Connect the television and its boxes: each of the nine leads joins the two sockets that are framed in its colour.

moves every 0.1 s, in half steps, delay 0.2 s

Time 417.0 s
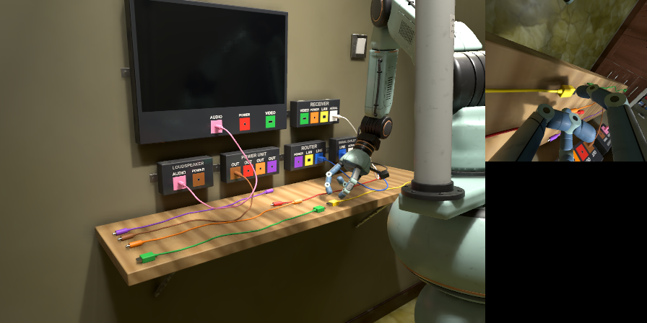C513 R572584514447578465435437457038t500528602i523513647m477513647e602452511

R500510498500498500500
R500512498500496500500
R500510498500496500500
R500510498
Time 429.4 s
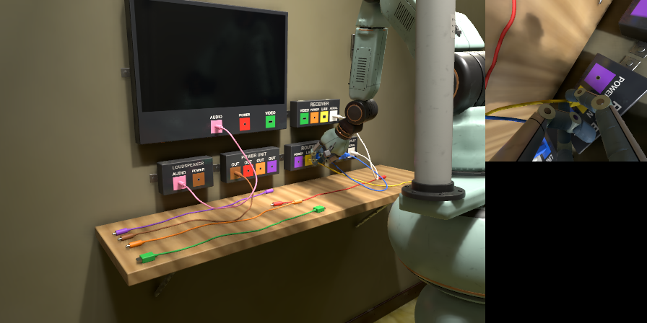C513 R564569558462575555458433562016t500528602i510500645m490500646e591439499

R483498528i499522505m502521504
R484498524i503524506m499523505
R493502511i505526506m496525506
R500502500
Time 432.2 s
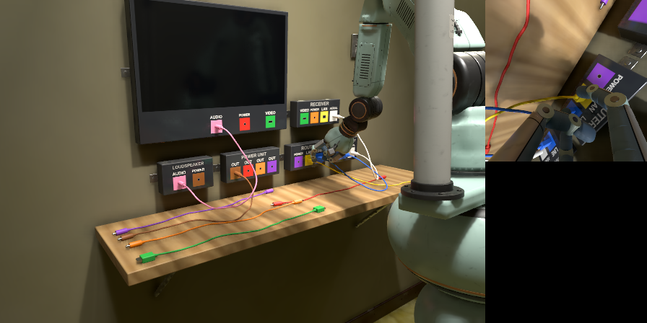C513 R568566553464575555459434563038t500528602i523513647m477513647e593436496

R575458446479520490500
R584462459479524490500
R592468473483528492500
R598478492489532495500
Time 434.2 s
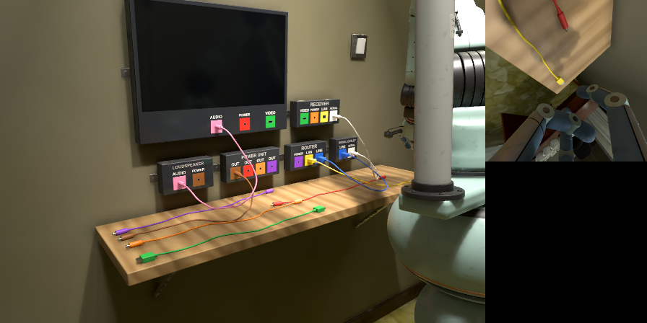C513 R652560566534576555541436565038t500528602i523513647m477513647e618435496

R548524537500536500500
R546530534498536500500
R543538532498536502500
R532544523500528502500
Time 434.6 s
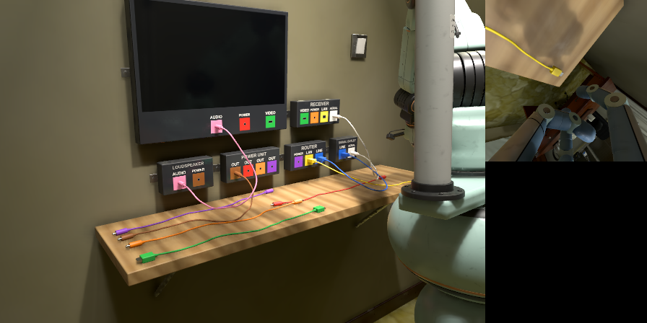C513 R664564574547577544556436552038t500528602i523513647m477513647e620443504

R519542512500516500500
R509528505
R500508502500502500500
hold
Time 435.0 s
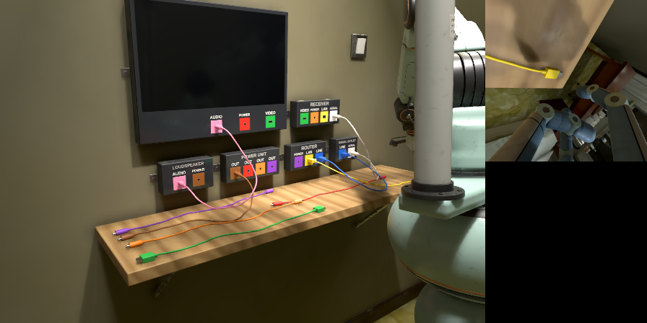C513 R671574579554578532567437540038t500528602i523513647m477513647e623454511

hold
R486512499500492500500
R474526497500486500500
R478540496500488500500
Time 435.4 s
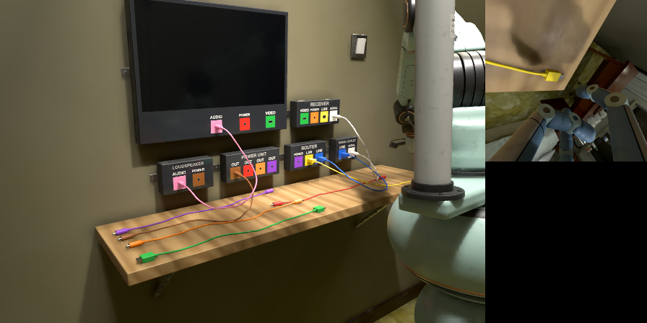C513 R671575580554578532567437539038t500528602i523513647m477513647e623456512

R490544499
R498530500
hold
R500500500
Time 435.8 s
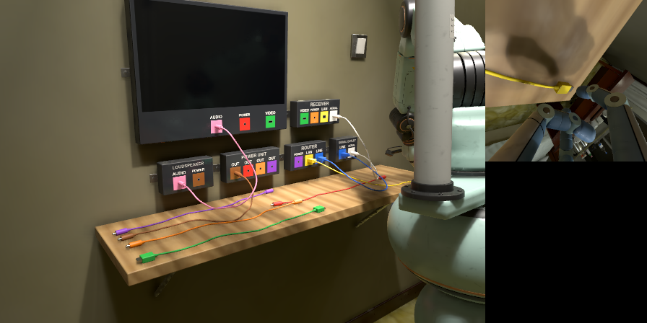C513 R667582579552578536564437544038t500528602i523513647m477513647e622460514

hold
hold
R500504500
R500508500
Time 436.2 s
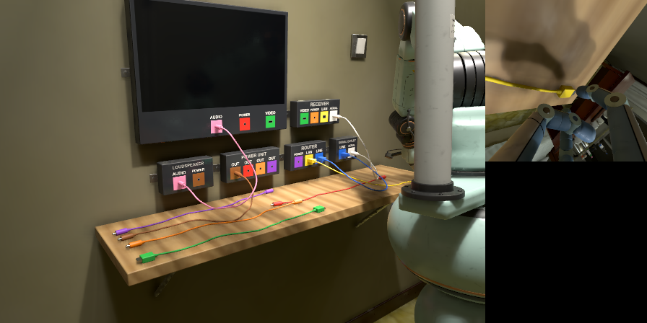C513 R667584579552578536564437544038t500528602i523513647m477513647e622461515

R500510500500502500500
R500512500
R500512502
R500510502
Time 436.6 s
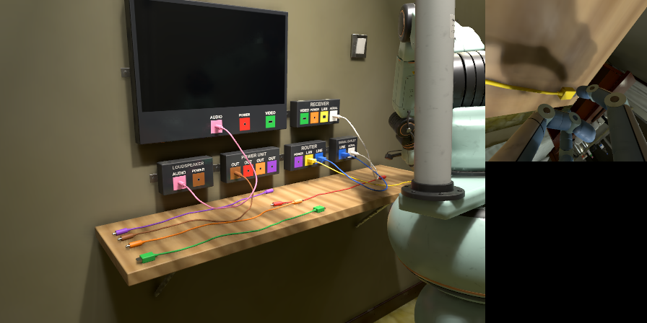C513 R667585579552578535564437544038t500528602i523513647m477513647e622462515

R500510500
R500510500
R500510500
R500510500
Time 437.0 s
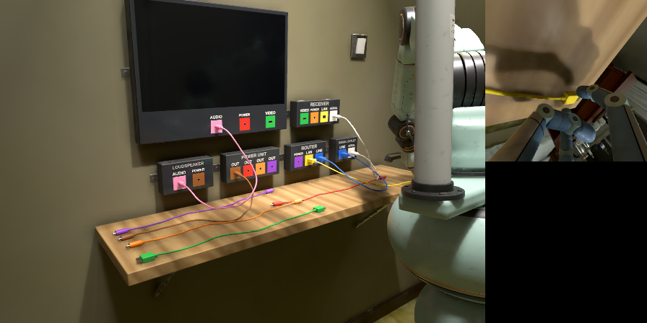C513 R667587580552578535564437544038t500528602i523513647m477513647e622464516

R500510500
R500510500
R500500500
Ri501499500
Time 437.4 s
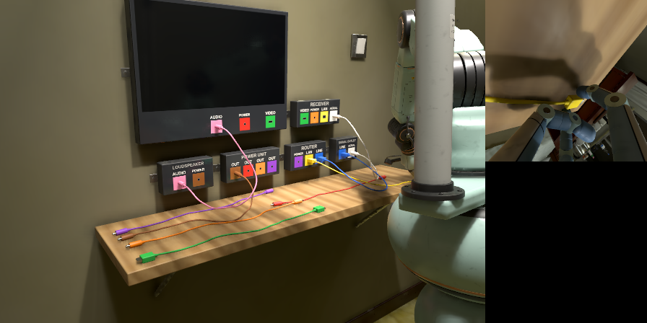C513 R667590580552578535564437544038t500528602i522513647m477513647e622466517

Rm500499500
hold
hold
hold
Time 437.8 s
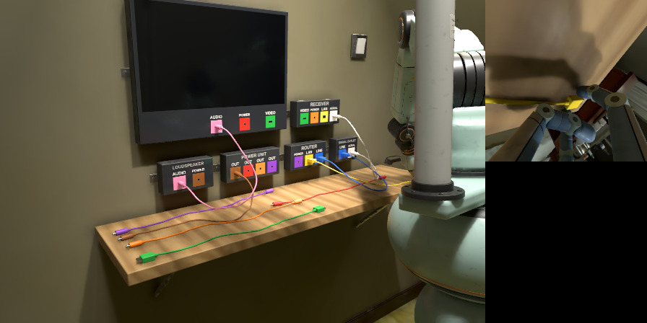C513 R667590580552578535564437544038t500528602i523513646m477514647e622466517

R500498500
R500496500
hold
hold
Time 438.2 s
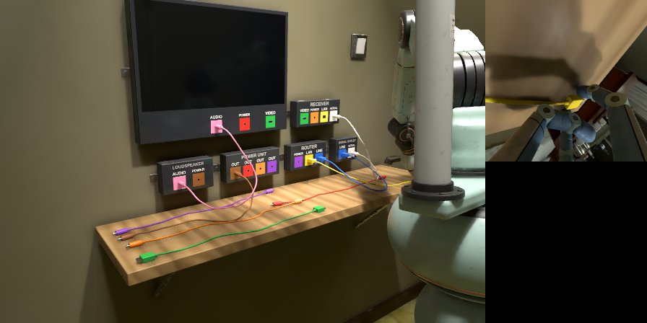C513 R667590580552578535564437544038t500528602i523513646m477513647e622466517

hold
Ri491495500m508496500
Ri485492497m515491497
Ri484491496m516491496
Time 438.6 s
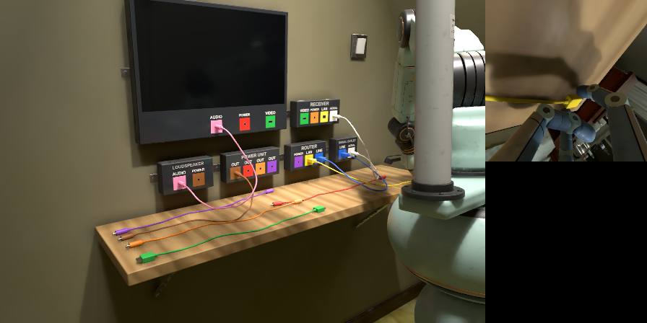C513 R667589580552578535564437544038t500528602i523513646m477513647e622465517

Ri483490494m517491494
Ri482491492m518491492
hold
Ri482493492m518493492
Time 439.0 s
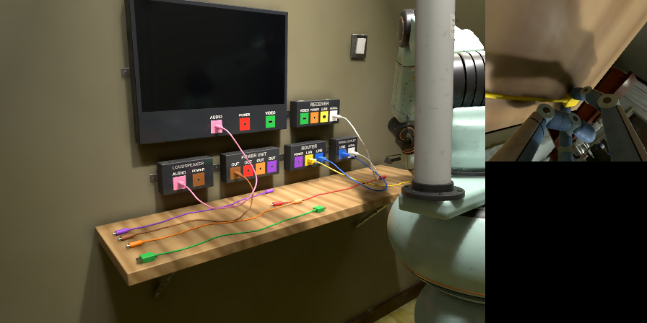C513 R667589580552577535564437543026t500528602i516507647m484507647e622465517

Ri482494492m518494492
R498506498
hold
hold
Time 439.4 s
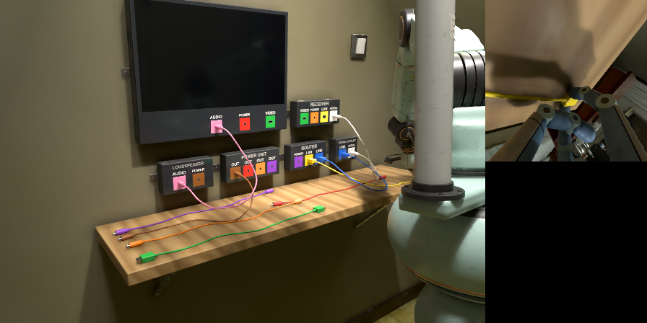C513 R667588580552577536564437543025t500528602i515506647m485506647e622465517

R501486486498492502500
R501464472498482502500
R498458462500474500500
R489466455500470500500
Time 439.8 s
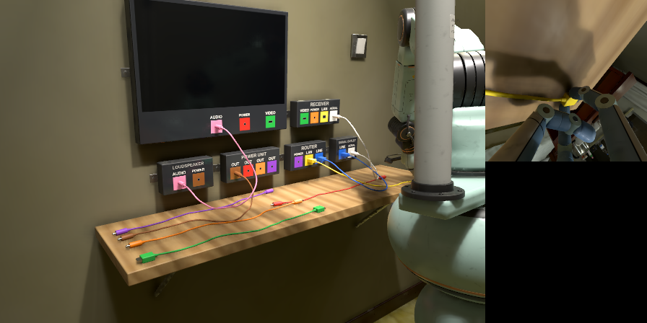C513 R667587579551578536563437545024t500528602i515504647m485504647e623463516

R483472451500466500500
R479478450500464500500
R475482452500462500500
R469484453500462500500
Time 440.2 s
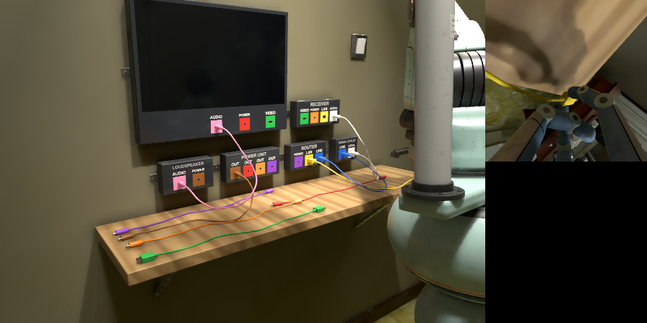C513 R665579569542578547552437558024t500528602i515503647m485503647e625451509

R463484453500462500500
R459482456500462500500
R458480458498462502500
R454478458498462502500
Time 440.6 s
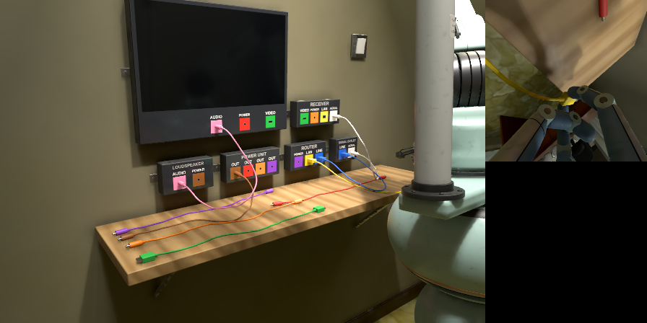C513 R658575559528577557533437570023t500528602i515503647m485503647e628444503

R450472461500462500500
R446468465500462500500
R438462466500460500500
R437458470500462500500
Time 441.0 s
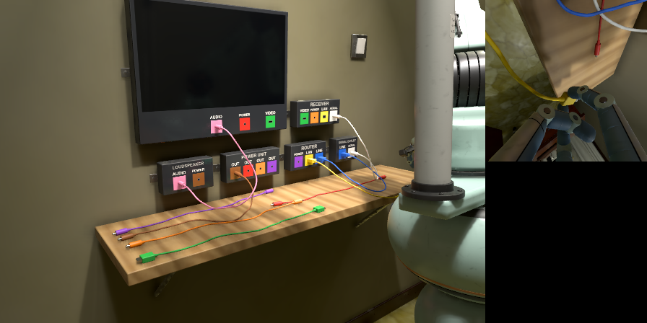C513 R647570550511578562513437577024t500528602i515503647m485503647e629437497

R433452476500462502500
R428444481500462502500
R422436486500464500500
R421432492500464500500
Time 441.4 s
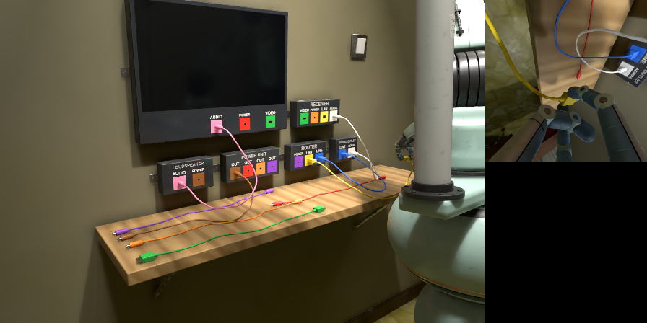C513 R632561543492578563490437577023t500528602i515503647m485503647e625428488

R420430502500466502500
R419430512500470502500
R420436524502474502500
R417440534502476502500
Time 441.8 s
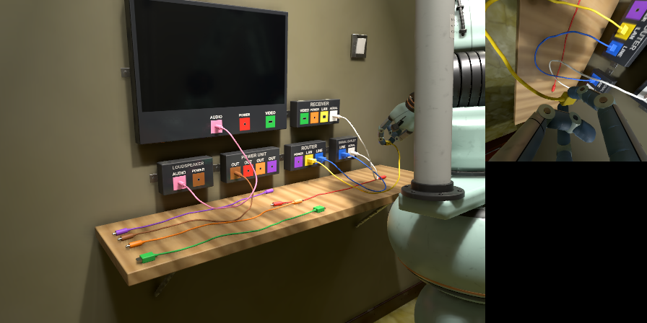C513 R615546541476577559471437572024t500528602i515503647m485503647e615418474

R418454548502484502500
R418464562504488504500
R425480572504492504500
R432488579504496504500
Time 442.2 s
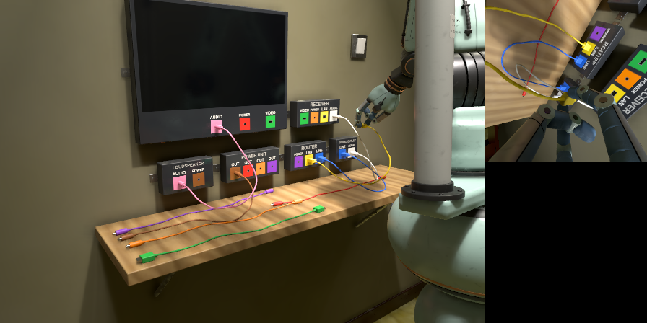C513 R596534548467577555460436565023t500528602i515503647m485503647e608415466

R446494568
R465498550
R482498526
hold
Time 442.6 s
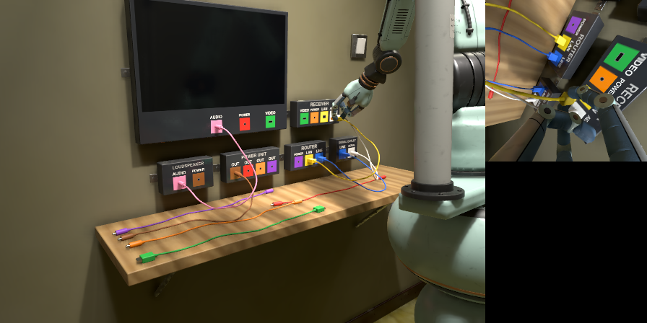C513 R582531563463575555458434562023t500528602i515503647m485503647e604418473

hold
hold
hold
hold
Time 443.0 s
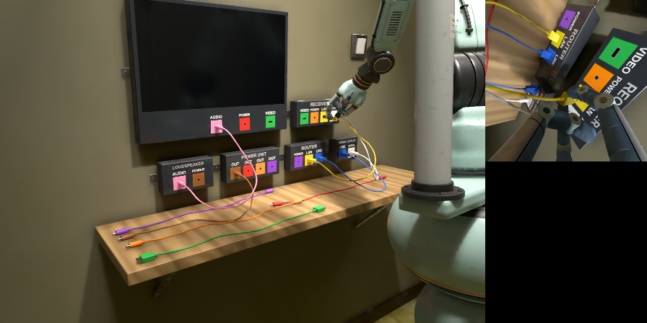C513 R579531567463574555459433562023t500528602i515503647m485503647e603419475

hold
hold
hold
hold
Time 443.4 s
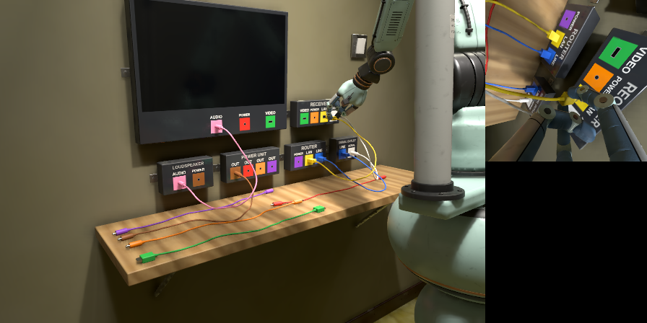C513 R580531567463574556459433562023t500528602i515503647m485503647e603419475

R496500504500498500500
R495498507
R495498509498498500500
R495496509
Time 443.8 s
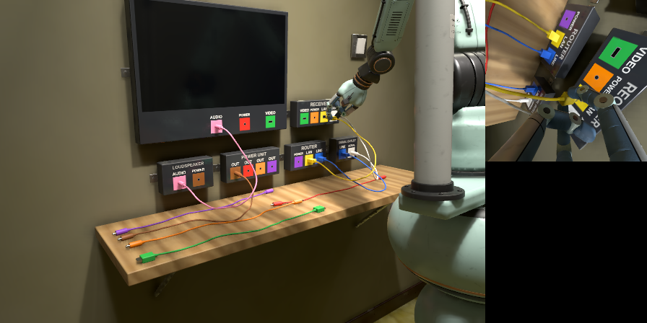C513 R579530567463574555458433562023t500528602i515503647m485503647e603419475

R495498509
R495500507500500502500
R495500507
R495500507
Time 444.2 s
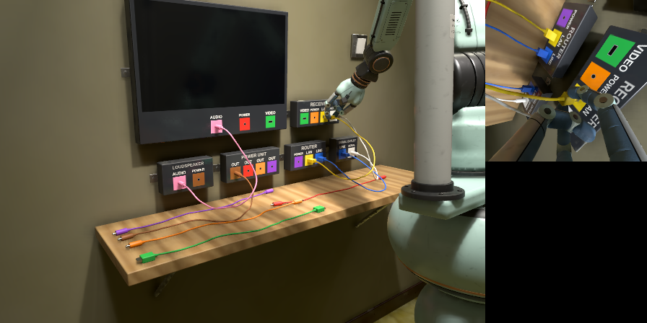C513 R578530569462575554458434562023t500528602i515503647m485503647e603420476

R495500507
R495500509
R495500511
R495500509
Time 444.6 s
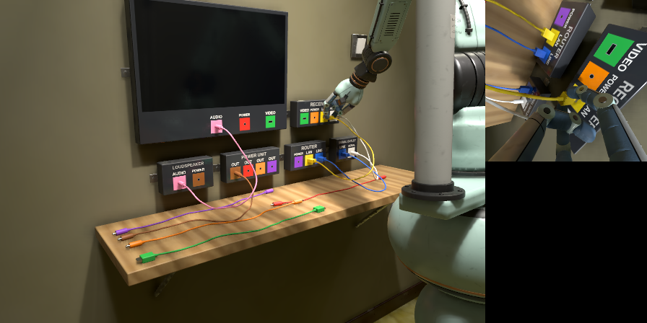C513 R577530570461575554458433562023t500528602i515501646m484501647e602420477

R495502507
hold
hold
hold
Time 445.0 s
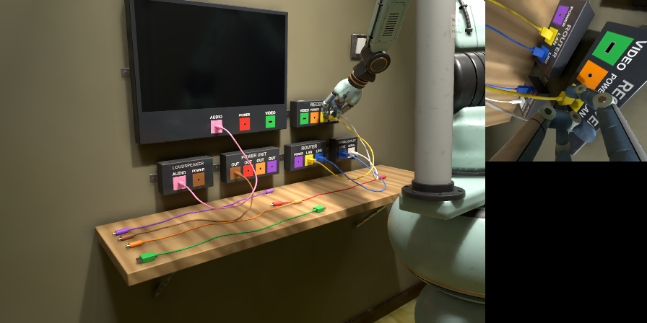C513 R577530571461575554458433562023t500528602i515499646m485500646e602421478

hold
hold
R497500506
R495500509
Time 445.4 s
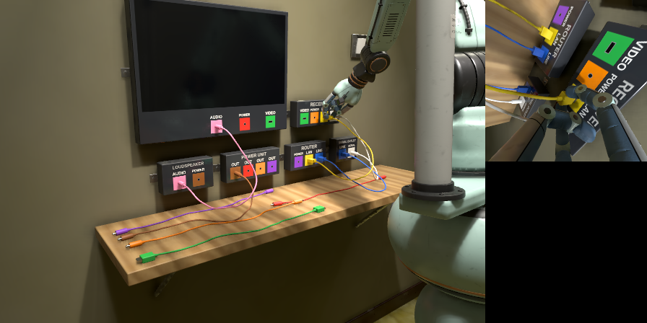C513 R577530571461574554458433562023t500528602i515499646m485500646e602421478

R493502509
R493502509
hold
R495502509
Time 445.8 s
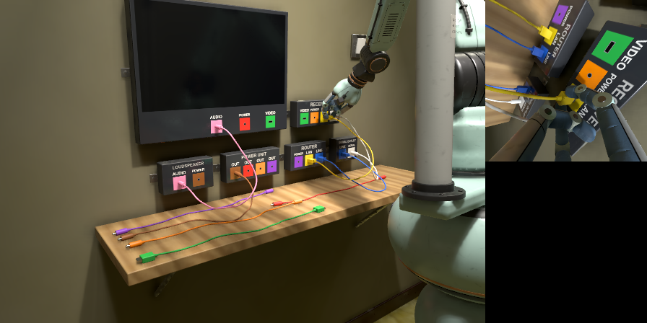C513 R576530571461575554458433562023t500528602i515498646m485499646e602421478

hold
hold
Ri502504499m498504499
Ri510506499m490506499
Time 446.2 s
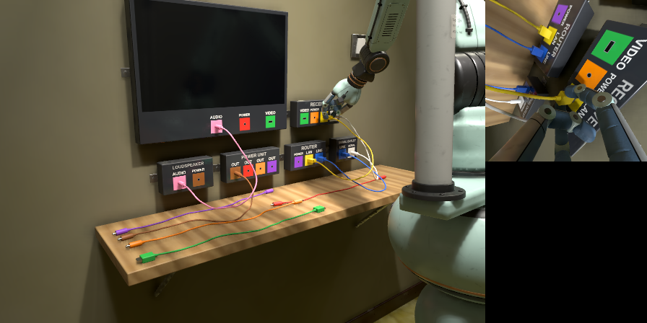C513 R576530572461575554458433562023t500528602i515498645m485498645e602421478

Ri510506498m490506498
Ri511506498m489506498
Ri502506501m498506501
Ri497506503m504505503
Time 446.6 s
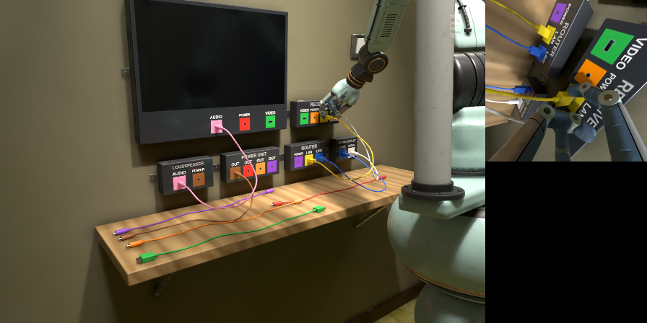C513 R575530573461575554458433562032t500528602i521502644m478502644e602421479

Ri494504503m507504503
Ri494502502m506502502
Ri496501501
Rm502501500
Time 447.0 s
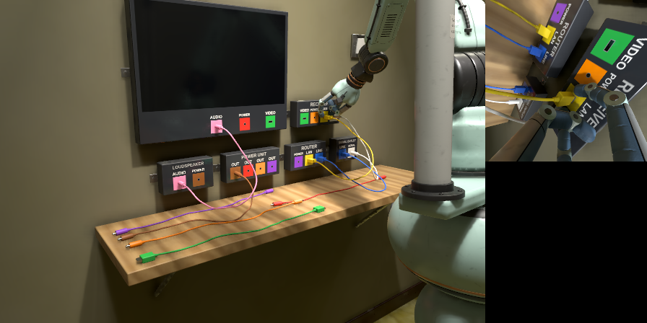C513 R575530573461574554458433562035t500528602i522509646m478509646e602421479

Ri499501500
hold
R502500498
R509502487
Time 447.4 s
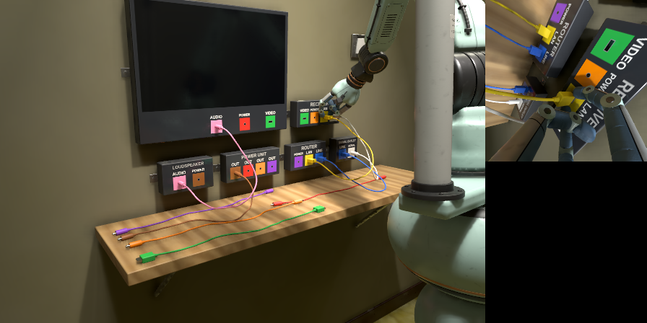C513 R575530573461574554458433562031t500528602i519510647m482510646e602421479

R518504474502502498500
R521506468
R521506470
R512504483
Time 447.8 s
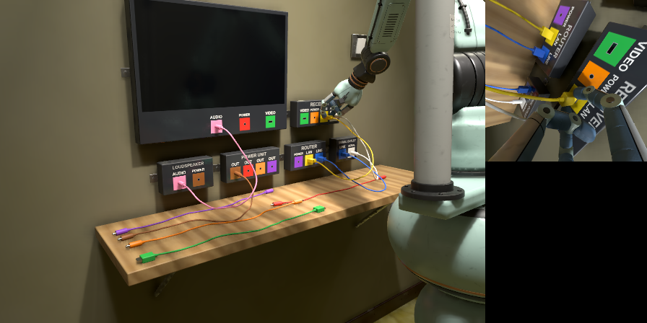C513 R577531570462574555458433562031t500528602i518510647m482510646e602420477

hold
R500500500
hold
Ri492495500m509495500
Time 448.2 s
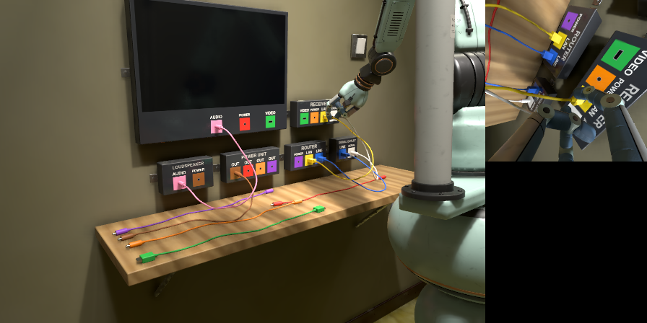C513 R580531566463574555458433562031t500528602i518510647m482510646e603419475

Ri490494500m510495500
hold
hold
hold
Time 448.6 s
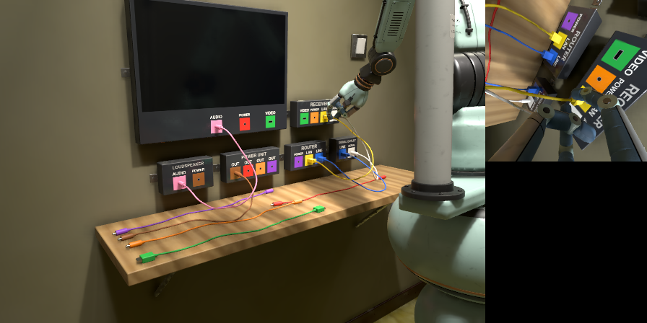C513 R580531566463574555458433562023t500528602i513507647m487507647e603419475

hold
hold
hold
hold
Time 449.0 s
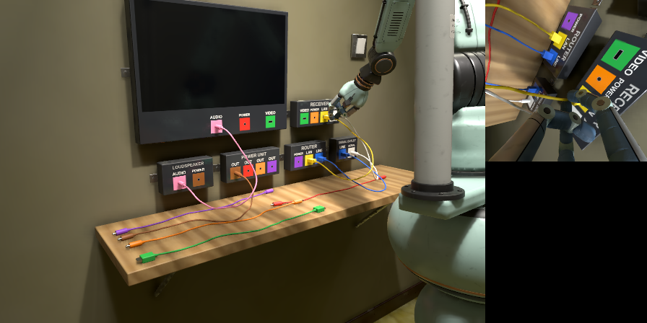C513 R580531566463574555458433562017t500528602i509505647m491506647e603419475

hold
hold
hold
R495500509
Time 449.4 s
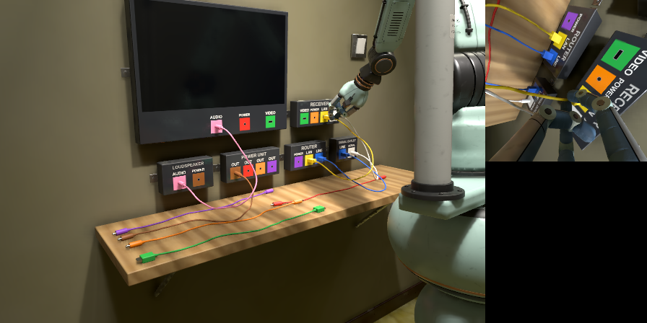C513 R580531566463574555458433562017t500528602i509505647m491506647e603419475

R488500517
R484500520i499501500
R484500522i498504500m501502501
R482500526i498510501m502508502
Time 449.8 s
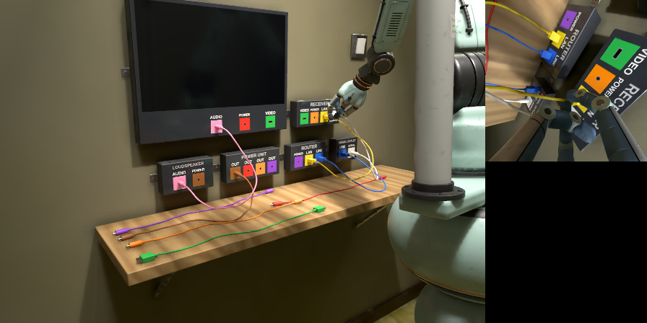C513 R579531567463574555458433562016t500528602i509502646m491503646e603419476

R481500530i498518503m503516504
R482502526i500523505m501522506
R486504519i503524507m499524507
R493504509i505526507m495526507
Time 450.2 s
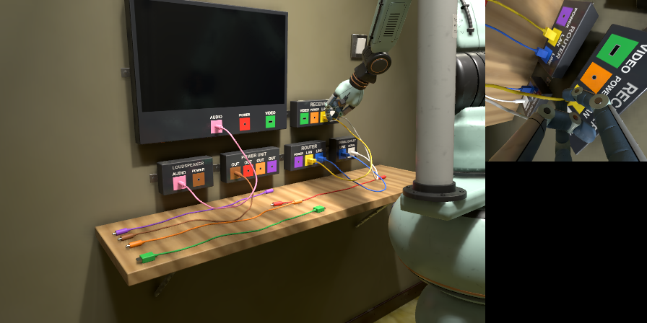C513 R578531570463575555458434562016t500528602i509496644m491496644e602420477

R498504500
R503504494
R505504491
R504502496i498496498m502497497
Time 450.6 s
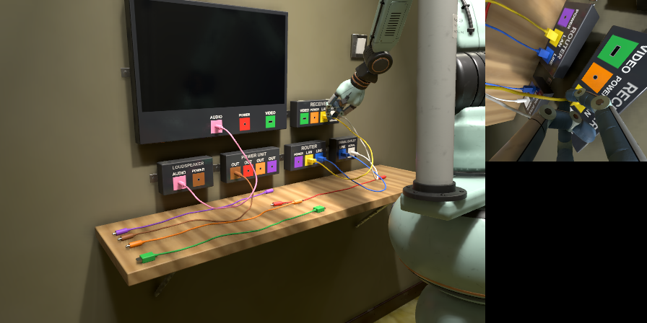C513 R579531568463575555458434562016t500528602i510504647m491503647e602420476

Ri497489495m502491495
Ri495482492m501485494
Ri498494498m501494498
Ri500502501m501500500
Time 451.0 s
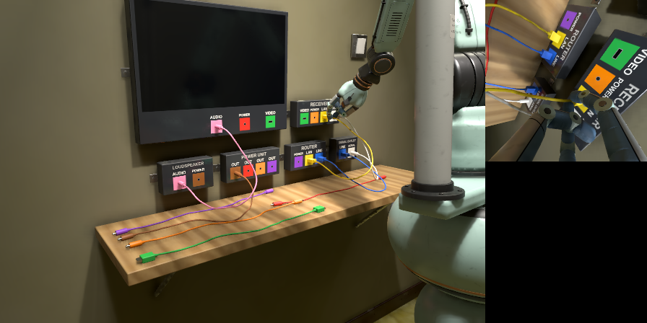C513 R579531567463574555458433562018t500528602i509507647m491507647e603419476

Ri500506502m502504501
hold
Ri500503501
Rm501501500
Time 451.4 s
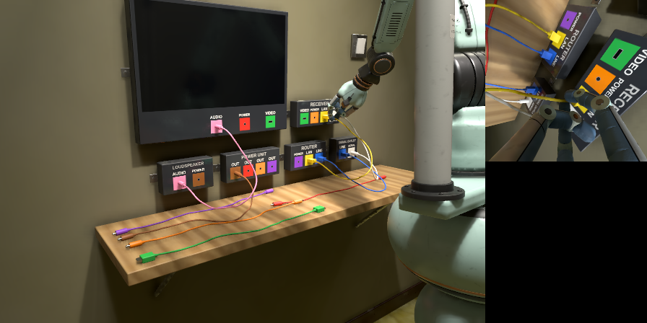C513 R580531567463574555458433562015t500528602i508502645m490503646e603419476

hold
hold
hold
Ri511508500m490507500
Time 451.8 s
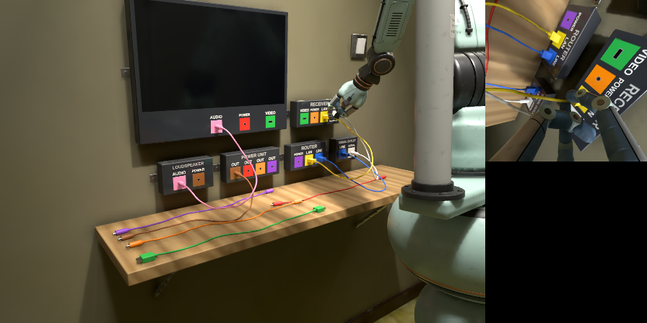C513 R580531567463574555458433562016t500528602i509503646m490504646e603419476

hold
hold
hold
hold
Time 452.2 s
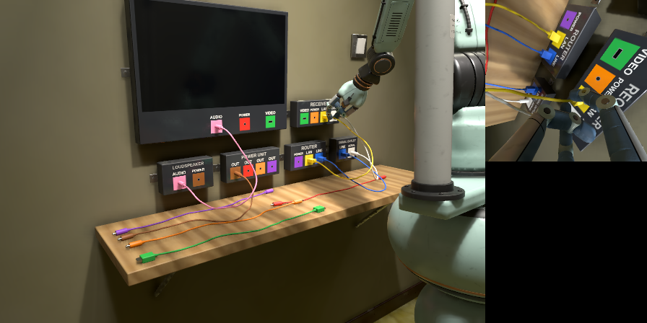C513 R580531567463574555458433562026t500528602i515508646m485508646e603419476

Rm499501500
hold
hold
hold
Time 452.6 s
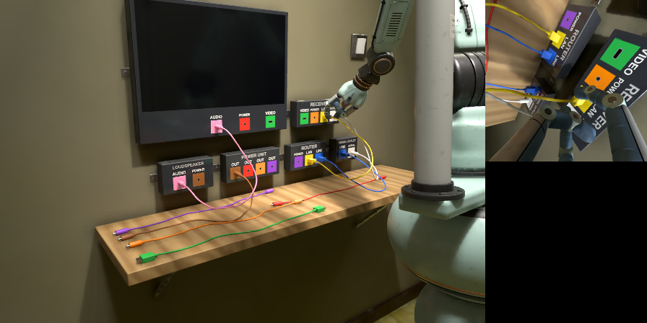C513 R580531567463574555458433562033t500528602i520511646m480511646e603419476

hold
R508490477500498500500
R511482453500492500500
R495484434498482498500
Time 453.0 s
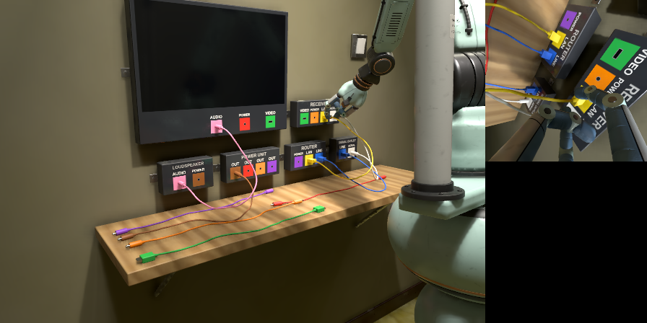C513 R580531567463574555458433562033t500528602i520511646m480511646e603419476

R473496428496472498500
R455508434496466498500
R446518445498464496500
R443524451498462496500
